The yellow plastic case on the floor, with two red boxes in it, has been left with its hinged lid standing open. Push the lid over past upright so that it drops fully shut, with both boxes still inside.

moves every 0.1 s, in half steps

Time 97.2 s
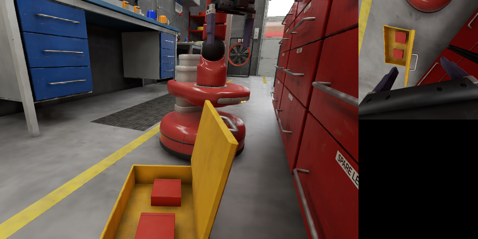C517 R536488398500600500592500540110e541396479

R499498502500500500460
R502512504500506500460
R505532510500514500460
R509556515500522500460
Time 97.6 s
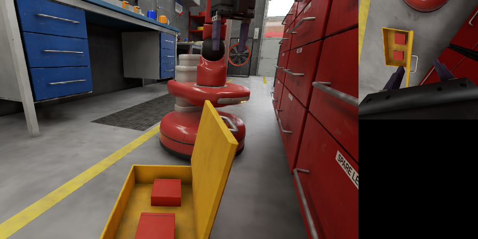C517 R537491399500600500593500535075e541396478

R510572518500530500460
R510582518500534500460
R510586518500536500460
R509586515498532499469
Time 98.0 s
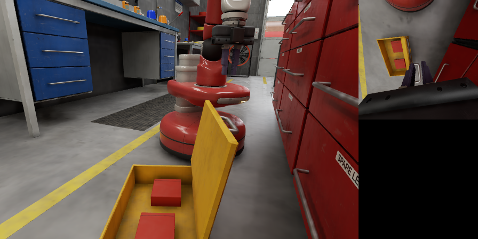C517 R539511403500600500600500509010e542398472

R507586511498526499500
R504576509500516500500
R501560505500508500500
R501536503
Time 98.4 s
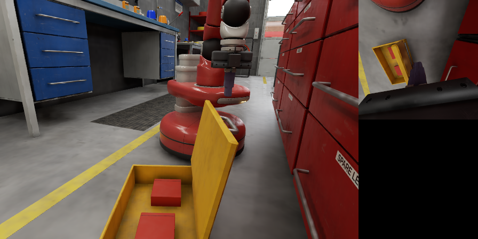C517 R540526404500600500600500499000e543402463

hold
R500500500
hold
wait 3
R497498501
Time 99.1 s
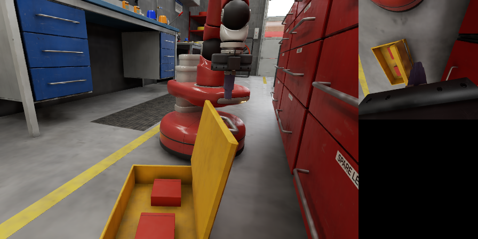C517 R540526404500600500600500499000e543402462

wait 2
R500498500
hold
R500504500
R497530501
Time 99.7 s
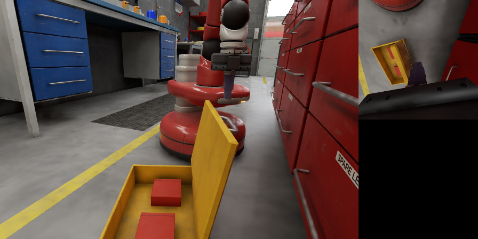C517 R540527404500600500600500499000e543402462

R493558500
R480568502
R464562501
R445540502
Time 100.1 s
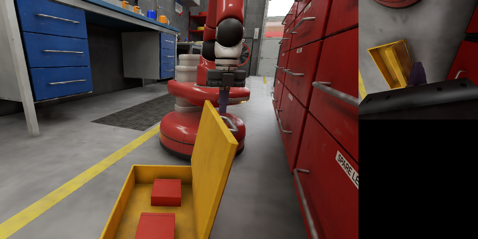C517 R536539404500600500600500499000e541408452

R432520500
R420506500
R411506500
R401512501
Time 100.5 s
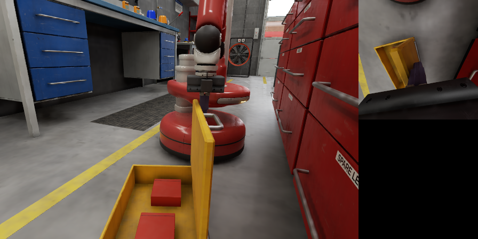C517 R520543404500600500600500499000e531410450

R394518501
R391526502
R394534501
R397544500
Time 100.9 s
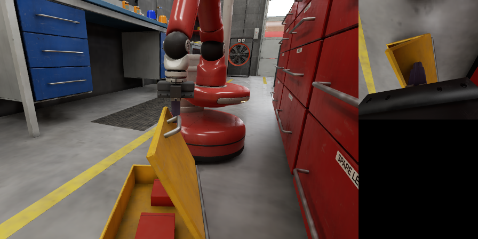C517 R497548405500600500600500499000e517416447

R401552501
R408562500
R418572499
R432584500
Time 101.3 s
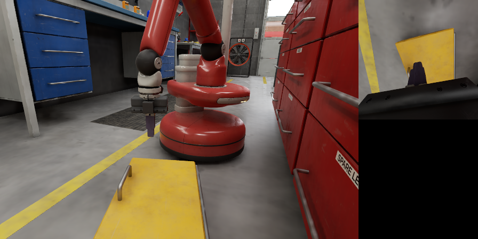C517 R478562405500600500600500499000e502428442

R445590502
R464588501
R481578500
R493562500
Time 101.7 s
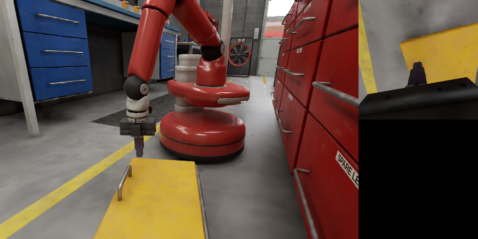C517 R469581405500600500600500499000e493444437

R497546501
R500530500
R500520500
R500512500
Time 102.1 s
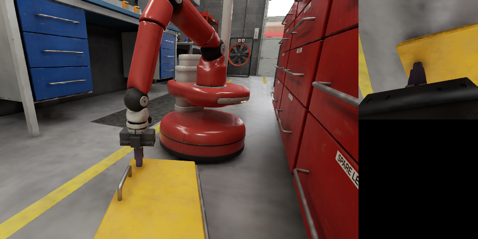C517 R469588405500600500600500499000e491451435

R502510501
R502512501
R502514501
R502518501
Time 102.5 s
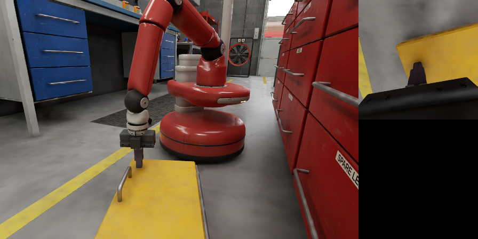C517 R469589405500600500600500499000e491451434

R502518501
hold
hold
R502504501
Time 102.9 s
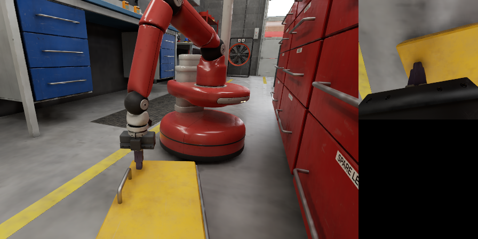C517 R469591405500600500600500499000e490453434

R502480501
R502448501500500500540
R498412499500500500540
R500394500500500500540
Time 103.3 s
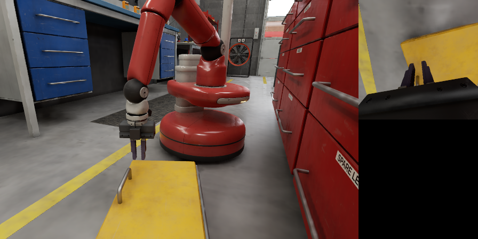C517 R469578405500600500600500499026e492445437

R500386500500500500540
R500390500500500500540
R500408500500500500540
R500432500500500500540
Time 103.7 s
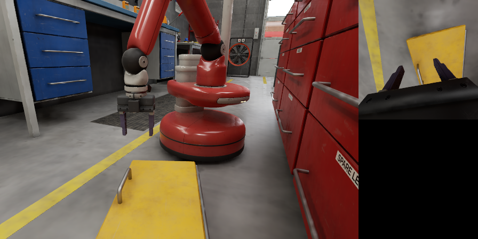C517 R469559405500600500600500499076e498428445

R500462500500500500534
hold
hold
hold
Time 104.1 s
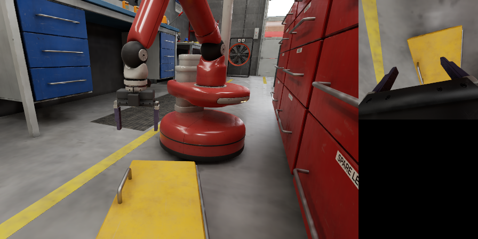C517 R469554404500600500600500499110e500425446

hold
hold
hold
hold
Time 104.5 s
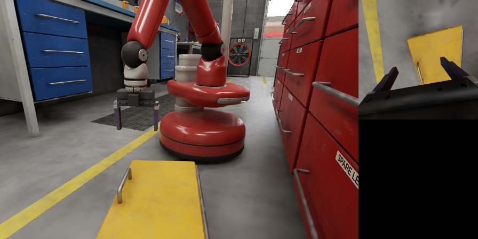C517 R469554404500600500600500499110e500426446

hold
hold
hold
hold
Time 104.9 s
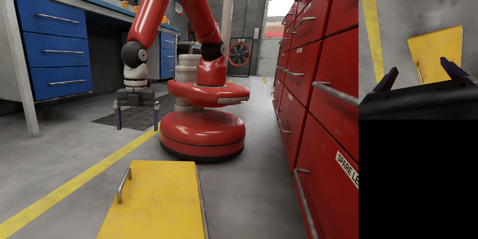C517 R469554404500600500600500499110e500426446

done
